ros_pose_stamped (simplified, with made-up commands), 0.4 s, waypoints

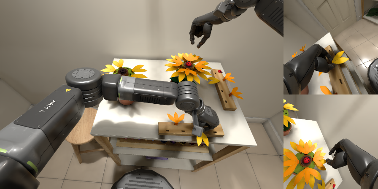R 622 -179 1049, 0 0 -100, 77 64 1, 7, tips 15 31 124, 16 62 126, 7 44 74, -10 40 66, -21 39 59. L 331 -215 841, -4 0 -100, -5 100 0, 2, tips 15 -35 125, 16 -60 125, 7 -44 72, -10 -41 64, -21 -39 58. Base. Head 5 49. Camera 96 4 1359, 61 5 -79, 8 -100 -1
right_pose: {position: {x: 0.6219, y: -0.1792, z: 1.0487}, orientation: {x: 0.423, y: 0.906, z: 0.002, w: 0.001}}
right_gripper: {position: 0.0068}
right_thumb: {thumb_x: 0.0148, thumb_y: 0.0313, thumb_z: 0.1244}
right_index: {index_x: 0.0156, index_y: 0.0621, index_z: 0.1256}
right_middle: {middle_x: 0.0066, middle_y: 0.0441, middle_z: 0.0743}
right_ring: {ring_x: -0.0098, ring_y: 0.0402, ring_z: 0.0659}
right_little: {little_x: -0.0212, little_y: 0.0395, little_z: 0.0592}
left_pose: {position: {x: 0.3309, y: -0.2147, z: 0.8408}, orientation: {x: 0.023, y: -1.000, z: 0.000, w: 0.019}}
left_gripper: {position: 0.0020}
left_thumb: {thumb_x: 0.0147, thumb_y: -0.0348, thumb_z: 0.1248}
left_index: {index_x: 0.0156, index_y: -0.0596, index_z: 0.1254}
left_middle: {middle_x: 0.0065, middle_y: -0.0440, middle_z: 0.0720}
left_ring: {ring_x: -0.0097, ring_y: -0.0407, ring_z: 0.0642}
left_little: {little_x: -0.0209, little_y: -0.0394, little_z: 0.0582}
base: {forward: 0.0000, left: 0.0000, turn_left: 0.000}
head: {pan: 0.082, tilt: 0.861}

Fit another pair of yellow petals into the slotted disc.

right_pose: {position: {x: 0.6221, y: -0.1791, z: 1.0486}, orientation: {x: 0.423, y: 0.906, z: 0.002, w: 0.001}}
right_gripper: {position: 0.0070}
right_thumb: {thumb_x: 0.0149, thumb_y: 0.0311, thumb_z: 0.1245}
right_index: {index_x: 0.0147, index_y: 0.0623, index_z: 0.1256}
right_middle: {middle_x: 0.0066, middle_y: 0.0440, middle_z: 0.0744}
right_ring: {ring_x: -0.0099, ring_y: 0.0402, ring_z: 0.0653}
right_little: {little_x: -0.0210, little_y: 0.0395, little_z: 0.0592}
left_pose: {position: {x: 0.3335, y: -0.2110, z: 0.8674}, orientation: {x: 0.040, y: -0.998, z: 0.000, w: 0.042}}
left_gripper: {position: 0.0000}
left_thumb: {thumb_x: 0.0148, thumb_y: -0.0370, thumb_z: 0.1243}
left_index: {index_x: 0.0156, index_y: -0.0580, index_z: 0.1250}
left_middle: {middle_x: 0.0065, middle_y: -0.0440, middle_z: 0.0724}
left_ring: {ring_x: -0.0097, ring_y: -0.0407, ring_z: 0.0639}
left_little: {little_x: -0.0214, little_y: -0.0394, little_z: 0.0587}
base: {forward: 0.0000, left: 0.0001, turn_left: 0.000}
